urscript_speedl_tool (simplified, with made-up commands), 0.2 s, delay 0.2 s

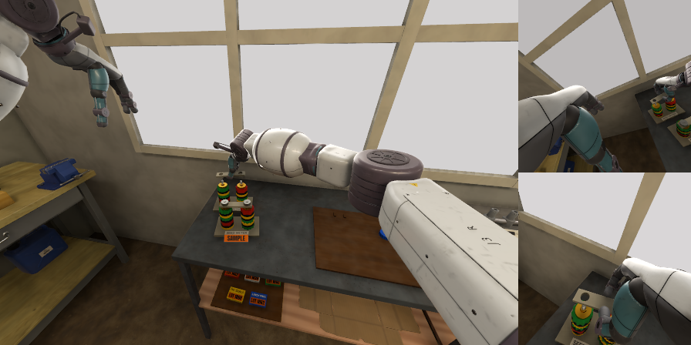R -133 470 760, -29 96 2, 4 -1 100, 12, tips 24 34 134, 27 77 136, 9 56 79. L -399 132 540, 0 100 0, 7 0 -100, 119, tips 22 14 152, 30 -130 154, 6 -130 154. Base. Camera 662, 0 52 86, 100 0 0

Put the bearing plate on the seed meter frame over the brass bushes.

right: speedl(in_tool([-0.024, 0.003, 0.065, 0.22, 0.16, 0.18]), a=5)
right: rq_move(255)
right: set_thumb([0.000, 0.000, 0.000])
right: set_index([0.000, 0.000, 0.000])
right: set_middle([0.000, 0.000, 0.000])
left: speedl(in_tool([0.000, 0.000, 0.000, 0.00, 0.00, 0.00]), a=5)
left: rq_move(0)
left: set_thumb([0.000, 0.000, 0.000])
left: set_index([0.000, 0.000, 0.000])
left: set_middle([0.000, 0.000, 0.000])
set_base([0.000, 0.000, 0.00])
